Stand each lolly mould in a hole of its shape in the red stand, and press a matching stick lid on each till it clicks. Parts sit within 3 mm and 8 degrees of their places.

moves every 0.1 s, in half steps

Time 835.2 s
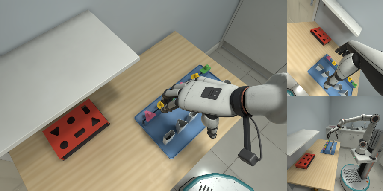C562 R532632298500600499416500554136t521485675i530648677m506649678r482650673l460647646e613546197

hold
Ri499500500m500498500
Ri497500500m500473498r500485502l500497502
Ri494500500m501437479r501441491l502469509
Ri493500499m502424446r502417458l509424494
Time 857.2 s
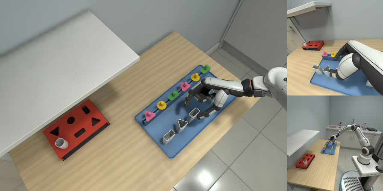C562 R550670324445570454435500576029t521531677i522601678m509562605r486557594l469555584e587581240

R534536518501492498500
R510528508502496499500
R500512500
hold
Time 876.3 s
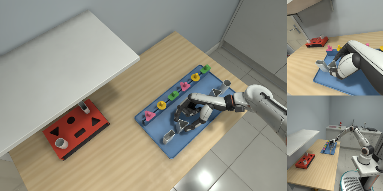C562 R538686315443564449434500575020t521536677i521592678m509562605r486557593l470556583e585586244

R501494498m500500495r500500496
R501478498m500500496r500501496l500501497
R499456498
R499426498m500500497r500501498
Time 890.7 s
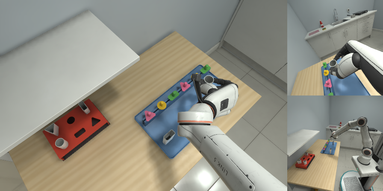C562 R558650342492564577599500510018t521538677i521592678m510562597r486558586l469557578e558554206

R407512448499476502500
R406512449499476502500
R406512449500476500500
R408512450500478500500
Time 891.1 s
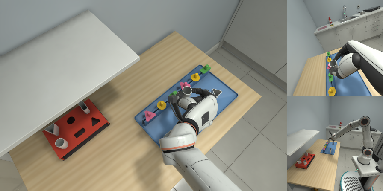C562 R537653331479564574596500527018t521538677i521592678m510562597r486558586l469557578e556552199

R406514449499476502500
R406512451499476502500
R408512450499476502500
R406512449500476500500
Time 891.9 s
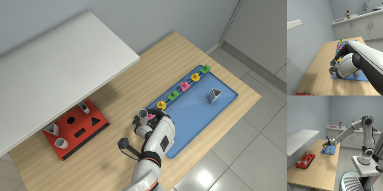C562 R496658310456564563583501556018t521538677i521592678m510562597r486558586l469557578e550551193

R402512458500476500500
R400512467500478500500
R398512475499478502500
R394512485499480502500
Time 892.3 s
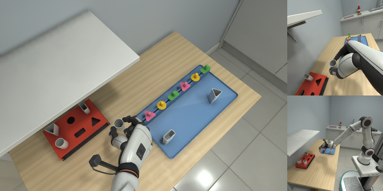C562 R473661302447564556573501569018t521538677i521592678m510562597r486558586l469557578e544553193

R395512493501480502500
R393512504501482502500
R396510515498484501500
R399508525498486501500
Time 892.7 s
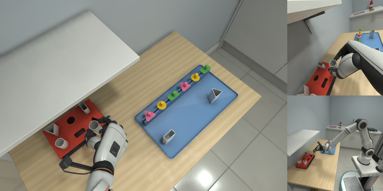C562 R450664303441564548564501577018t521538677i521592678m510562597r486558586l469557578e533559198

R399510533501488502500
R403510540501488502500
R407510548501490502500
R414512550501492502500
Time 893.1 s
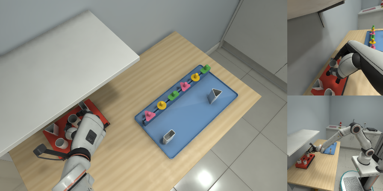C562 R428666311437565543557501582018t521538677i521592678m510562597r486558586l469557578e522569205

R421520546501494502500
R447526533
R474526519502498501500
R494514508
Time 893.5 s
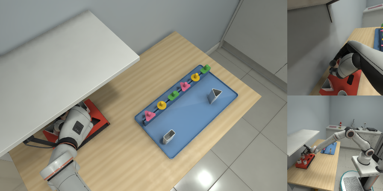C562 R415672318436565541555501584018t521538677i521592678m510562597r486558586l469557578e514579211

R501504502
R502500501501500502500
hold
hold
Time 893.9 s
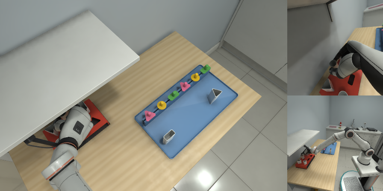C562 R415672318435564541555501584018t521538677i521592678m510562597r486558586l469557578e513580212

R502504501498500501500
R502508501497500503500
R502510501
R502508499
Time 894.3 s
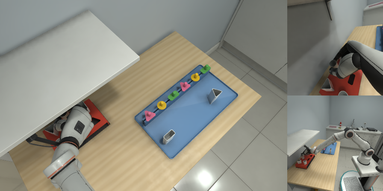C562 R415674319434564540555503584018t521538677i521592678m510562597r486558586l469557578e513581212

R502508499
R502506499
R502504499
hold
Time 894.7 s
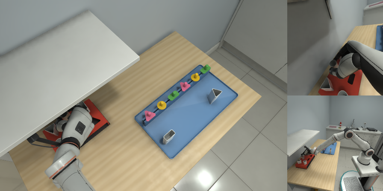C562 R415676319434564540554503584018t521538677i521592678m510562597r486558586l469557578e513581213

hold
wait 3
R504496499
hold
R504498501
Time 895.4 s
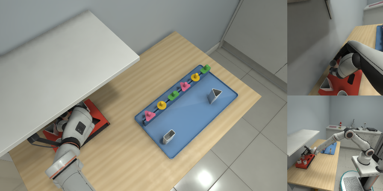C562 R415676319434564540555503584018t521538677i521592678m510562597r486558586l469557578e513581213

hold
R502498499
R501502498
R501522498
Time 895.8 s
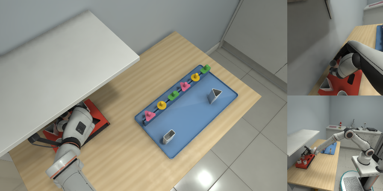C562 R415677319434564540555503584018t521538677i521592678m510562597r486558586l469557578e513581213

R502546499
R502548499t501505499
R502534499
R501514498
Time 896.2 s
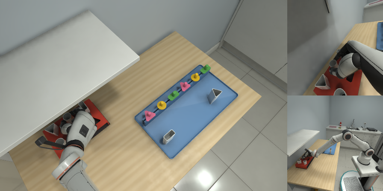C562 R415686319434563540555503584017t521539677i521592678m510562597r486558586l469557578e510586215

hold
R504500499
hold
Rt500503499i501498499
R502498499t500501500i500499500
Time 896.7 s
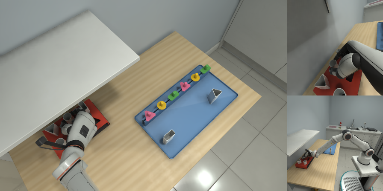C562 R415686319434564540555503584018t522538677i522593678m510562597r486558586l469557578e510586215

Rt500499500i500501500
R502496499t500499500
R502490499t500498500i500502500
R506476498t500497500i500503500
R517462493500498500500t500495500i500506500m500500501r500500501l500500501
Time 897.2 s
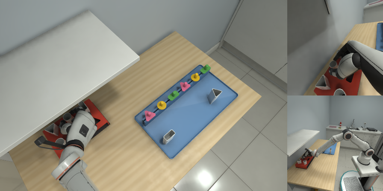C562 R416683318434563540554503584022t521535677i522596678m510562597r486558586l469557578e511585214

R545456484500494500500m500500503r500500503l500500502
R574458476501492502500m500499505l500500502
R596468470503488503500m499499505r500500503l501500502
R600482471503484503500m499500503r500500503l501500502
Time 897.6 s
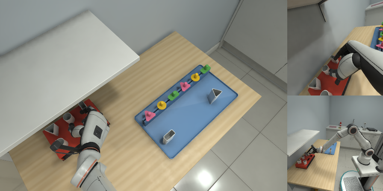C562 R432675313431562537548502588027t521532677i522600678m509561603r486558590l469557581e522571210

R591492476501482504500m499501503r500500503l500500502
R582496482502482506500r500500503l500500502
R575498486502482508500
R571498487502482508500i499500500m500500501r500499502l501499501
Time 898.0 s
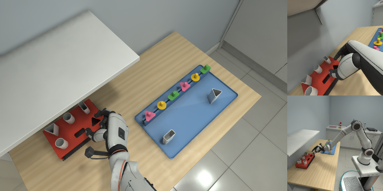C562 R449674309424558528536502593028t521532677i522601678m508562605r486558593l469556583e534563209

R567498488502480508500l501499501
R563498489502480508500l501499501
R564500491502480508500
R567498495503476510500
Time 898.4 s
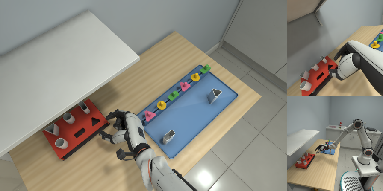C562 R462674306417553518522502597028t521532677i521601678m509561605r486557594l470555584e543560211

R571498494503474510500
R575500494500472508500
R579502495500468508500
R582502499502464506500
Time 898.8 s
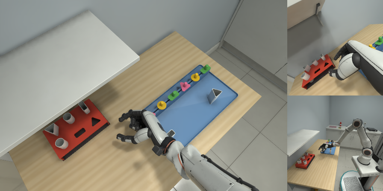C562 R478674304412548500501502600028t521532677i521601678m509561605r486557594l470555584e554560216

R587500500501462502500
R585498502501462498500
R583500503502462493500
R579500502504462491500
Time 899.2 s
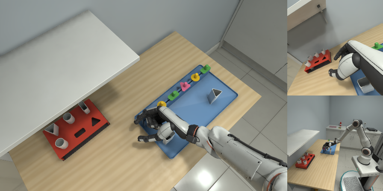C562 R497674303417550476473501596028t521532677i521601678m509561605r486557594l470555584e565563224

R577500502505464488500
R573498501507464488500
R573498501508464485500
R571498502509464487500
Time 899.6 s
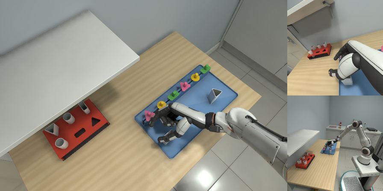C562 R513675302430559459450501587028t521532677i521601678m509561605r486557594l470555584e573566228

R568498500508466490500
R558502501506472492500
R539508500505478497500
R521508501504486499500
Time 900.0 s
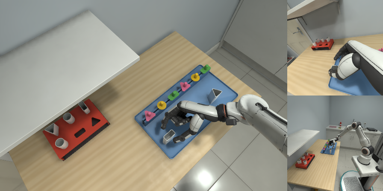C562 R525676301441563449435500576028t521532677i521601678m509561605r486557594l470555584e578571233

hold
R502498499
R499498498
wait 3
R497498497
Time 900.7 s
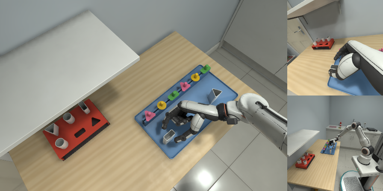C562 R525677302442564449434500575028t521532677i521601678m509561605r486557594l470555584e578572234

hold
hold
hold
R499512498t500505500i500494500
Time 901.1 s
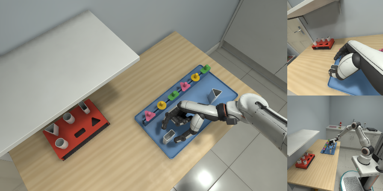C562 R525677301442564449434500575028t521532677i521601678m509561605r486557594l470555584e578572234

R498524499
R498532499t500505500i500494500
R499532498t500504500i500494500
R501528498t500504500i500494500
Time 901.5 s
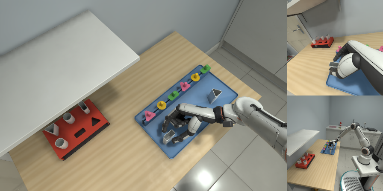C562 R525684301442563449434500575017t522539677i522593678m509561605r486557594l470555584e578575237

R499518498t500504500i500494500
R499508498t499504500i500494500
Rt499504500i500493500
Rt500504500i501493500
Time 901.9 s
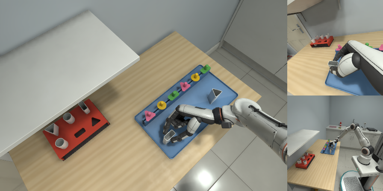C562 R525686301442563449434500575009t521543677i522586679m509562605r486557594l470555584e578577238

Rt500501500i500496500
Rt501504499i501495498m500500499r500501498l500500499
Rm500500496r500500496l500501497
Rt501507498i501494498m500500495r500500496l501501496
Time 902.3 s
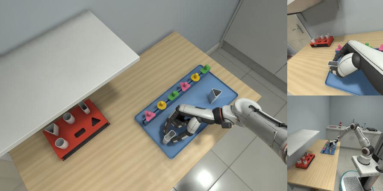C562 R525686301442564449434500575009t521543677i523584678m509562603r486557591l470556582e578577238

Rt500507499i500495499m500500495r500500496
R499496498m500500496r500501497l500501497
R491482496
R478466496m500500498r499501498
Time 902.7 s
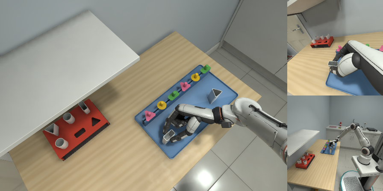C562 R524683301442564449434500575008t521544677i522584679m509562598r486558588l469557579e578576237

R448462491499500498500
R418466487
R398470484
R393472485
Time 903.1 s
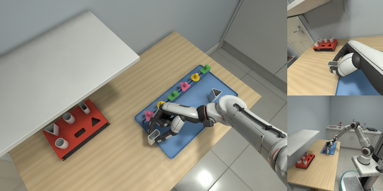C562 R505677299443564448434501575008t521544677i522584679m509562598r486558587l469557578e570571233

R395476487500500500500
R393476487
R392478490
R391480494500502500500
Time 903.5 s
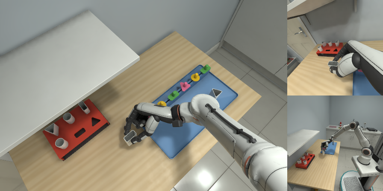C562 R482672297444564448433502574008t521544677i522584679m509562598r486558587l469557578e560569230

R390484500
R389488505500502500500
R390492507
R393496512
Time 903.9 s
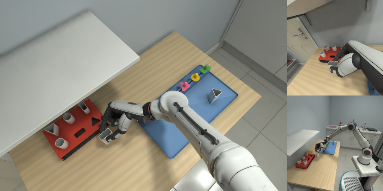C562 R458670298444564447433503574008t521544677i522584679m509562598r486558587l469557578e550572230

R391498519
R394500522500502500500
R401504524
R407506525
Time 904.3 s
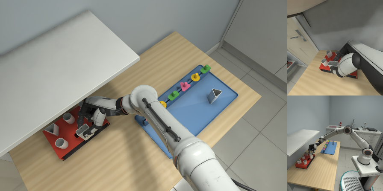C562 R436671303445564446433504574008t521544677i522584679m509562598r486558587l469557578e539581234

R430506523
R455502516
R479500508
hold
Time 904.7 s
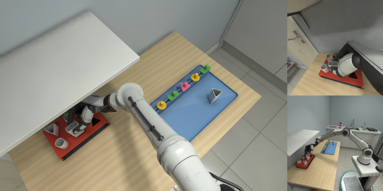C562 R427672306445564447433504574008t521544677i522584679m509562598r486558587l469557578e534588237

R502498501
hold
hold
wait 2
R504498499
